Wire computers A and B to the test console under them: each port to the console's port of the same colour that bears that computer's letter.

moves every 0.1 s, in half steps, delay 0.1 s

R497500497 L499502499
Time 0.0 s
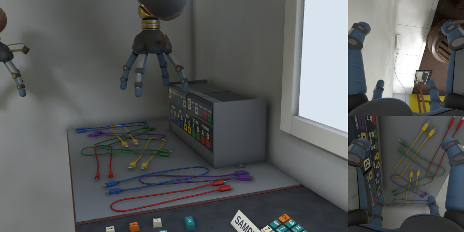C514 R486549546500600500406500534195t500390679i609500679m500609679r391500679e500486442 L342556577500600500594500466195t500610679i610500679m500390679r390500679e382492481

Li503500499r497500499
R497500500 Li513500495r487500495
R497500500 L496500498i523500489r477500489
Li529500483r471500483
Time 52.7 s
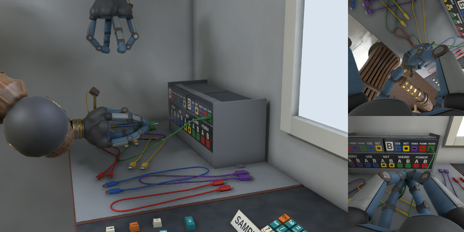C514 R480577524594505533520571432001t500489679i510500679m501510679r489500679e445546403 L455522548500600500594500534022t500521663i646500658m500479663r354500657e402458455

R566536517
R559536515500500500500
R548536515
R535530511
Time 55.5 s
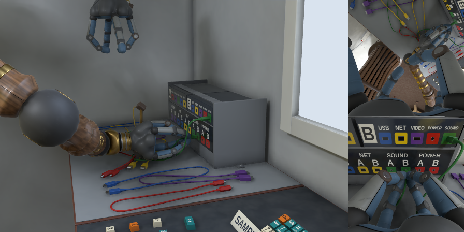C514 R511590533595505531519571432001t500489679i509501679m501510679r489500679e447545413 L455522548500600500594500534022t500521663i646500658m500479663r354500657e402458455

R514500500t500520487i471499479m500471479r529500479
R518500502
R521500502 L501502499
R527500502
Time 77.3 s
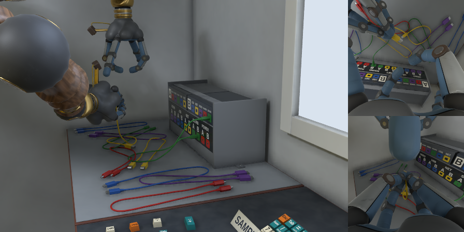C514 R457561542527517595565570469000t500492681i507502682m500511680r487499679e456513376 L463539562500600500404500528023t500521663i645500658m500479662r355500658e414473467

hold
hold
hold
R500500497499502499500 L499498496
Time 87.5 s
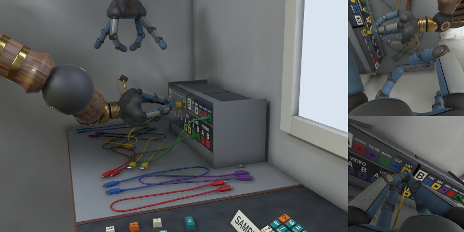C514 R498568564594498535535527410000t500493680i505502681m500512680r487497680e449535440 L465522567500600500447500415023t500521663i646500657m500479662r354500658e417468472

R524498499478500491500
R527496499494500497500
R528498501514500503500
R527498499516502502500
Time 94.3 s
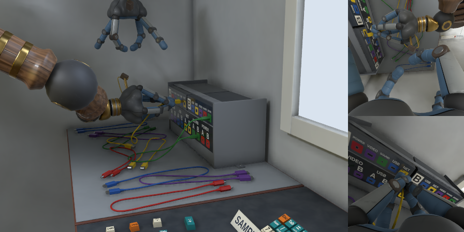C514 R499565564594498535535521409000t500505676i492517674m481497671r499485673e451533439 L465522567500600500447500415023t500521663i646500657m500479662r354500658e417468472

R494502497t500502499i494483498m519497500r505515498
R499504499
R501504499
R504504499t500505497i490483495m518494498r509515495
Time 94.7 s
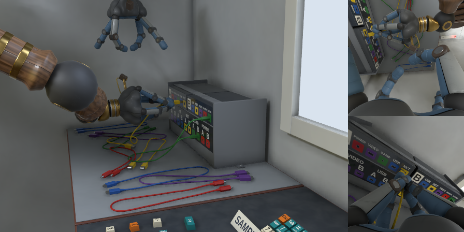C514 R499566563594498535535521408000t500505676i493517674m482497671r498485674e450534440 L465522567500600500447500415023t500521663i646500657m500479662r354500658e417468472

R507502499t500508495i487483493m518491495r512515493
R508500500i486483492m518490495r513515492
R508500500
R513500499t500511493i483483489m519487492r516516489
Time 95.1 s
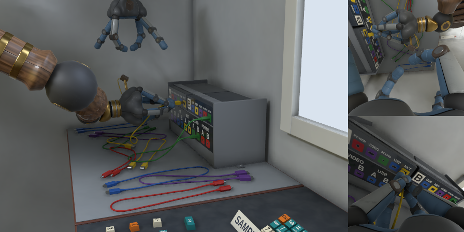C514 R499567564594498535535521409000t500505677i493517674m481497671r498484674e450534440 L465522567500600500447500415023t500521663i646500657m500479662r354500658e417468472

R517500500t500513492i480483487m519485490r518516488
R520498500t500514490i478483485m518482488r520515486
Rt500514490
hold
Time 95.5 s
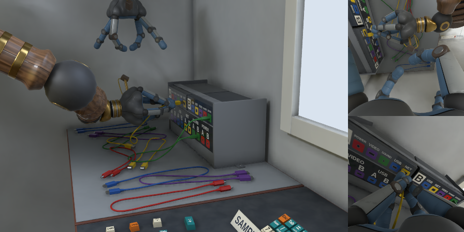C514 R500567565594498535535521409000t500506676i492518674m482497671r500485672e450534440 L465522567500600500447500415023t500521663i646500657m500479662r354500658e417468472

hold
hold
R506498494
R496500490
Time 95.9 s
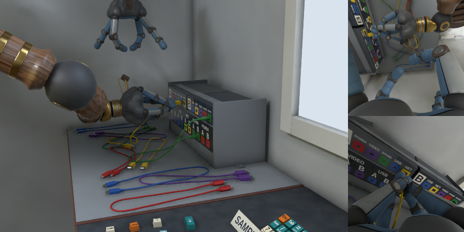C514 R500567565593498536535521409000t500507675i492519673m481496671r500485672e450533440 L465522567500600500447500415023t500521663i646500657m500479662r354500658e417468472

R493502493
R493502496
R494502497t500507495i486481492m519490494r512515493
R499502499t500501499i495481498m519498500r505515498
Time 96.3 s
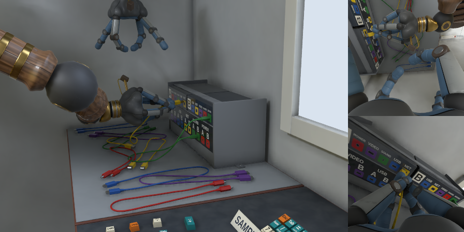C514 R499567564594498535535521409000t500507676i492519673m481496671r500485673e450534440 L466522567500600500447500415023t500521663i646500657m500479662r354500658e417468472

R503502500
R507502499t500503498i493482497m518496499r507515497
R508502500t500505497i490482495m518493497r510516495
R511500500t500507495i487482492m518490494r512516492
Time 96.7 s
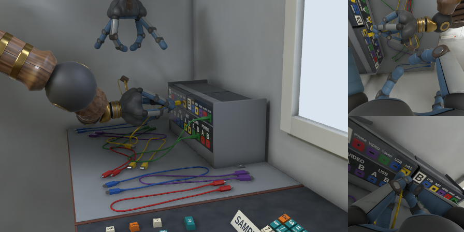C514 R500568564594498535535521409000t500506676i492518673m482496671r499484673e450534440 L465522567500600500447500415023t500521663i646500657m500479662r354500658e417468472

R514498500t500509494i484482490m518488492r515516490
R517498500t500511493i481482488m518485490r517516488
Rt500513491i479482486m518483488r520516486
hold
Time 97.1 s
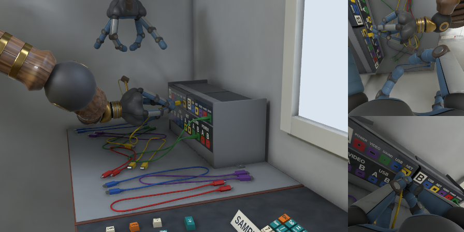C514 R500568565594498535535521409000t500507676i492518673m482496671r500484673e450534441 L465522567500600500447500415023t500521663i646500657m500479662r354500658e417468472

hold
R514494497
R513492496
R513492496506502500500
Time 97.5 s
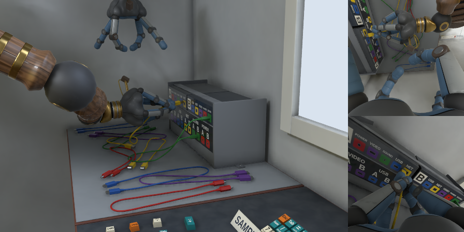C514 R500568565594498535535521409000t500507675i491519673m482496671r500485673e450534441 L465522567500600500447500415023t500521663i646500657m500479662r354500658e417468472

R513494496510500502500
R517496498513500502500
R521498499511502503500
R521500499497502497500
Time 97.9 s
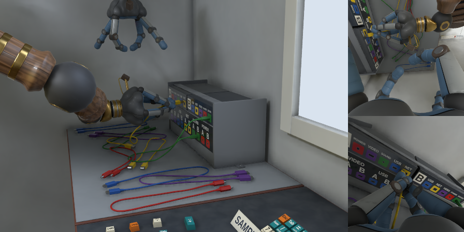C514 R500567565593497536535527410000t500507675i491519673m481496671r501485672e450535440 L465522567500600500447500415023t500521663i646500657m500479662r354500658e417468472

R521500499482502493500
R521498499475502491500
R523496500479502492500
R524498499497502497500
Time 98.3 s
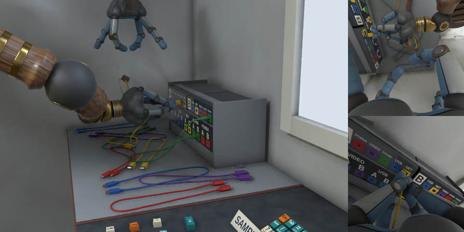C514 R500567565593498536536519409000t500508675i491519673m481495671r501485672e451533441 L465522567500600500447500415023t500521663i646500657m500479662r354500658e417468472

R526498498516502502500
R527498496514502503500
hold
R526498498
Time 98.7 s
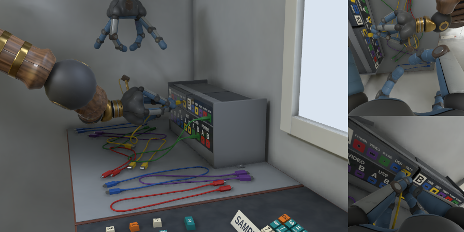C514 R500567565593498536536520409000t500508675i491520673m481495670r501484672e450533440 L465522567500600500447500415023t500521663i646500657m500479662r354500658e417468472

R526498498501504499500
hold
R526498498
R527498499
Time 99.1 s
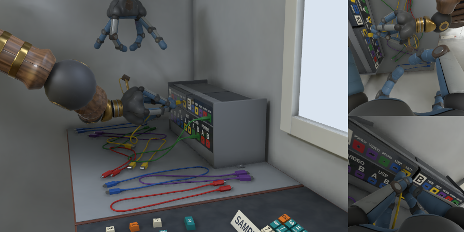C514 R500567565593498536536521409000t500508675i491520673m481495670r501484672e450533440 L465522567500600500447500415023t500521663i646500657m500479662r354500658e417468472

R533498499
R540498501
R545498501
R548498501r517516488
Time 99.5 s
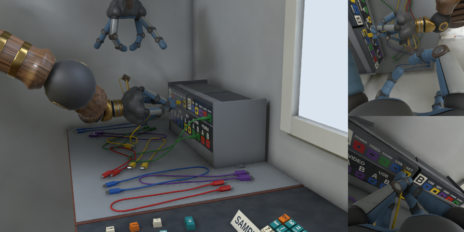C514 R501567566593498536536521409000t500509674i491521672m481495670r502484671e450533441 L465522567500600500447500415023t500521663i646500657m500479662r354500658e417468472

R548498501
Rm518487491r514518491
Rm518490493
Rr510519495
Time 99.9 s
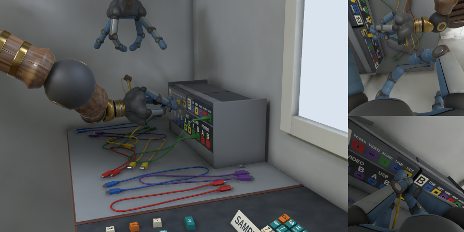C514 R502567566593499537536521409000t500510673i490522671m482490667r508481666e450533441 L465522567500600500447500415023t500521663i646500657m500479662r354500658e417468473

R535494497m518490494
R527494494
R519494493
R514496492499500496500r510520494
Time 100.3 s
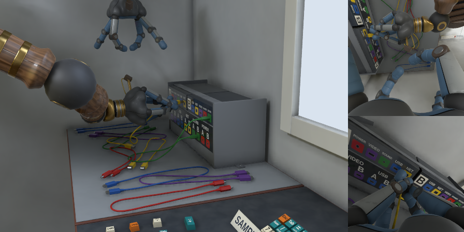C514 R502567566593499537536521409000t500511673i489522671m482490667r508480667e450533441 L465522567500600500447500415023t500521663i646500657m500479662r354500658e417468472

R513496490496498496500t500509494
R516494490496496498500
R518492496500498503500
R518494499507504507500
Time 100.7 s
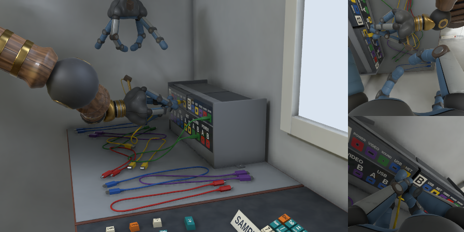C514 R502567565592499539539518410000t500510674i489521671m482490667r509481666e452532438 L465522567500600500447500415023t500521663i646500657m500479662r354500658e417468472

R518494502513510507500
R517498506513514502500
R518502505509514495500
R521502502500508489500
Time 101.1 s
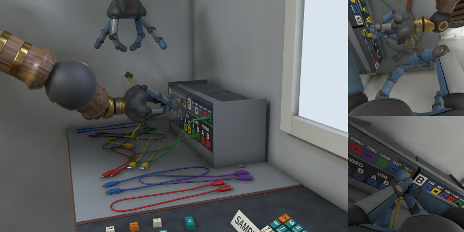C514 R502567566594501535534526409000t500511673i489521671m482489666r509481666e450534440 L465522567500600500447500415023t500521663i646500657m500479662r354500658e417468472

R523502498492502486500
R524502493488498484500
R527498494489496488500
R530494496499498501500
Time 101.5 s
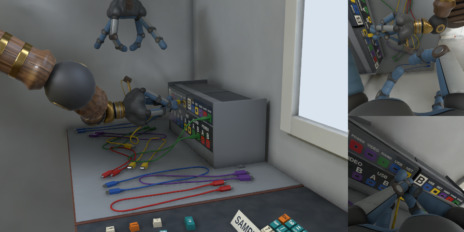C514 R502568566594495534535519408000t500511673i489522671m482489666r509481666e449534443 L465522567500600500447500415023t500521663i646500657m500479662r354500658e417468472

R530490499507502510500
R530490499r507519496
R528494498
R528498498501502499500
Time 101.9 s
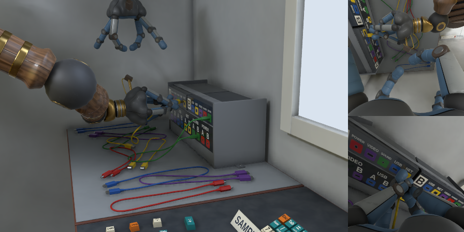C514 R503567566593498536536521409000t500512673i489522671m483488665r511481664e450533441 L465522567500600500447500415023t500521663i646500657m500479662r354500658e417468472

hold
hold
R517496495e497490528
R509498492500502497500
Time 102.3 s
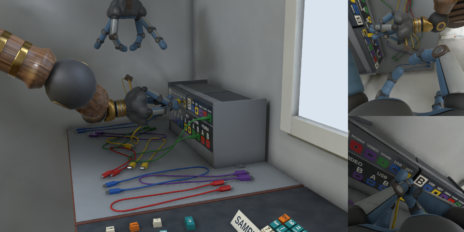C514 R503567566593498536536521409000t500512672i489523671m483488665r512481664e450533441 L465522567500600500447500415023t500521663i646500657m500479662r354500658e417468472

R510498490494494497500
R514498489490490496500
R516494493497496503500
R514492500508504511500
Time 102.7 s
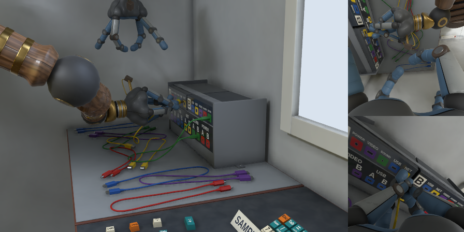C514 R503567565592498540540517410000t500512673i489522671m483488665r512481664e453531438 L465522567500600500447500415023t500521663i646500657m500479662r354500658e417468472

R514492503512512513500
R514496506514516509500r505519498
R515502507510516496500
R515506505503516486500
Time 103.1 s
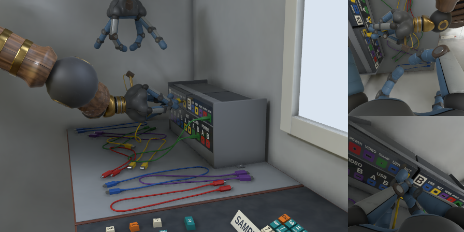C514 R503566565594503535533526409000t500512672i488522670m483488665r512481664e451532440 L465522567500600500447500415023t500521663i646500657m500479662r354500658e417468472

R518508499496506482500
R521506496489496483500
R524502491489494486500
R526496492493494493500
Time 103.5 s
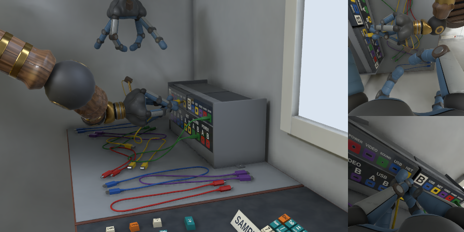C514 R503568566594494532533520408000t500512672i488523670m483488665r512481664e449534445 L465522567500600500447500415023t500521663i646500657m500479662r354500658e417468472

R530492496498498504500
R534488498505500511500
R533490499505502509500
hold
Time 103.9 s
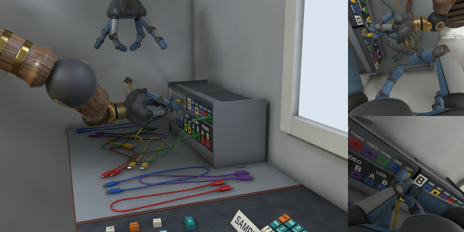C514 R503568565593496536536520409000t500512672i488523670m483487665r512481663e451532441 L465522567500600500447500415023t500521663i646500657m500479662r354500658e417468472

hold
R523494498
R513494496
R509494495497498497500
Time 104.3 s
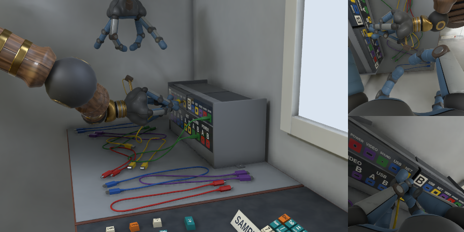C514 R503567565593498536536521409000t500513672i488523670m483487665r513481663e451532441 L465522567500600500447500415023t500521663i646500657m500479662r354500658e417468472

R509496492494492497500
R511496492494492500500
R514494495497494503500
R513492499503502509500
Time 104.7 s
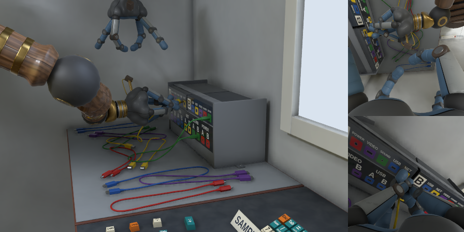C514 R503567565591499541540518410000t500512672i488523670m482487665r512481664e453530437 L465522567500600500447500415023t500521663i646500657m500479662r354500658e417468472

R513492502510510513500
R511494506511514512500
R511498506510518504500
R513504507509520495500
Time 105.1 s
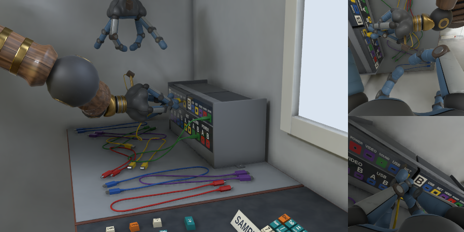C514 R503566565592504538536524410000t500513672i488523670m482487665r512481664e452531438 L465522567500600500447500415023t500521663i646500657m500479662r354500658e417468472

R514508506506518486500
R517508500499506482500
R518506496492496480500
R521506493488492481500
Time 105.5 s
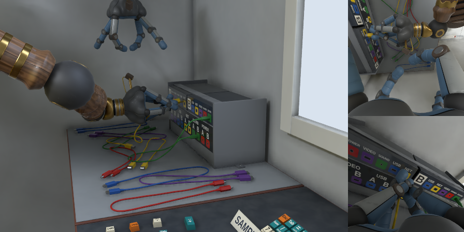C514 R503567566596497528528525407000t500513672i488523670m483487665r512481663e448534446 L465522567500600500447500415023t500521663i646500657m500479662r354500658e417468472

R523504492488490484500
R526498495494494494500
R528490498501498507500
R531486501504500513500
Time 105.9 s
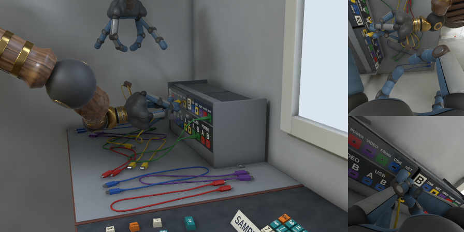C514 R504569565593490535536515408000t500513672i488523670m483487665r513481663e449533444 L465522566500600500447500415023t500521663i646500657m500479662r354500658e417468472

R535486502504502513500
R535490502504502507500m517495497
hold
hold
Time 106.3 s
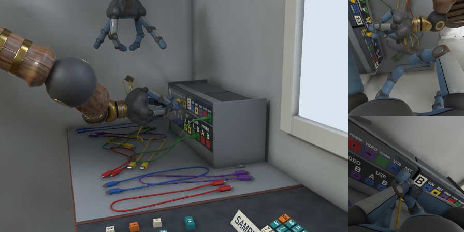C514 R504567565593498537536521409000t500513672i487523670m483486663r514481662e451532441 L464522567500600500447500415023t500521663i646500657m500479662r354500658e417468472

hold
hold
R524494499
R514496497
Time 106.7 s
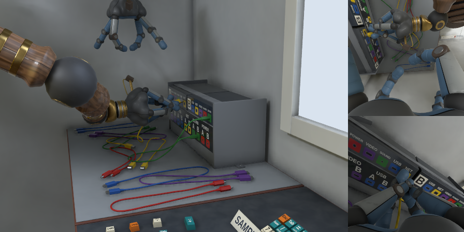C514 R504568566593498537536521409000t500513672i487523669m482486663r514481662e451532441 L465522567500600500447500415023t500521663i646500657m500479662r354500658e417468472

R503498497
R493500496
R479500492
R465500487
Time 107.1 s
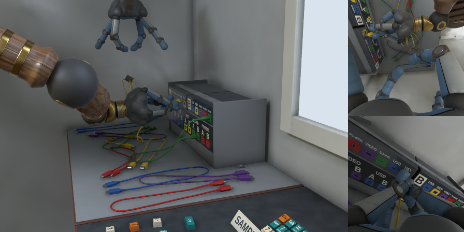C514 R503568565593497536535521409000t500513672i487523670m482486664r514481662e451532441 L466522567500600500447500415023t500521663i646500657m500479662r354500658e417468472

R449500482t500501499i491477496m518501502r497519504
R442500478t500495503i500477502m518508507r490519509
R441500479t500496502i498477501m518506506r492519508
R444500479t500499501i495477499m517503504r497519505
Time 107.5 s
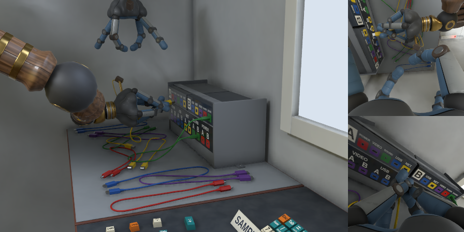C514 R493568562593497535535521409000t500513672i488523670m483487665r511481665e450535439 L465522567500600500447500415023t500521663i646500657m500479662r354500658e417468472

R452500482t500501499i492478496m517499500r501519501
R465500487t500504497i488478494m517497498r504519498
R480500491t500507495i485479491m517494496r506519496
Rt500502499i492478497m517499500r501519501
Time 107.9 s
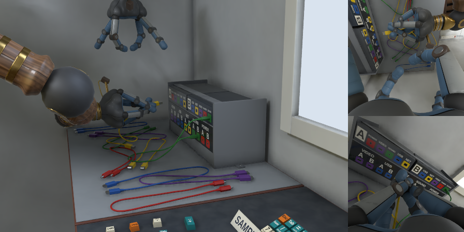C514 R483567559593497535535521409000t500512673i488522670m483488666r510481666e449537437 L465522567500600500447500415023t500521663i646500657m500479662r354500658e417468472

Ri491478496m518499500
hold
hold
hold
